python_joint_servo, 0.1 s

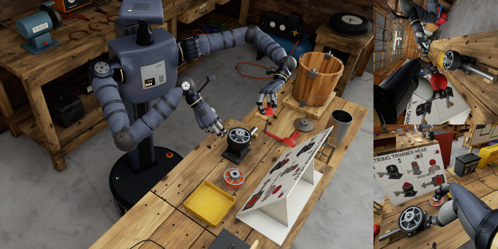R joints 69 10 -58 112 31 -99 110, 529 88 1063, 20 60 -78, 93 -36 -3, 54, tips 15 12 124, 24 81 125, 6 81 125, -10 40 66, -21 39 60. L joints 117 77 -115 92 -33 60 74, 536 338 1050, 52 -25 -82, 13 97 -21, 44, tips 15 -16 124, 24 -75 125, 6 -75 125, -10 -43 56, -22 -42 51. Torso joints 652. Base. Camera 1268 -580 1971, -61 41 -67, 54 84 3
right.servo_j([1.207, 0.173, -1.017, 1.951, 0.538, -1.728, 1.913])
right.gripper.move(0.054)
right.move_thumb(0.015, 0.012, 0.124)
right.move_index(0.024, 0.081, 0.125)
right.move_middle(0.006, 0.081, 0.125)
right.move_ring(-0.010, 0.040, 0.066)
right.move_little(-0.021, 0.039, 0.060)
left.servo_j([2.048, 1.343, -2.010, 1.609, -0.568, 1.046, 1.295])
left.gripper.move(0.044)
left.move_thumb(0.015, -0.016, 0.124)
left.move_index(0.024, -0.075, 0.125)
left.move_middle(0.006, -0.075, 0.125)
left.move_ring(-0.010, -0.043, 0.056)
left.move_little(-0.022, -0.042, 0.051)
torso.move(0.652)
base.move(0.000, 0.000, 0.000)

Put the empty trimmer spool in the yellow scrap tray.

right.servo_j([1.324, 0.040, -1.156, 1.765, 0.579, -1.682, 1.940])
right.move_middle(0.007, 0.081, 0.125)
right.move_ring(-0.010, 0.041, 0.066)
left.servo_j([2.048, 1.345, -2.009, 1.609, -0.568, 1.047, 1.294])
left.gripper.move(0.029)
left.move_thumb(0.017, -0.043, 0.118)
left.move_index(0.022, -0.062, 0.123)
left.move_middle(0.006, -0.062, 0.121)
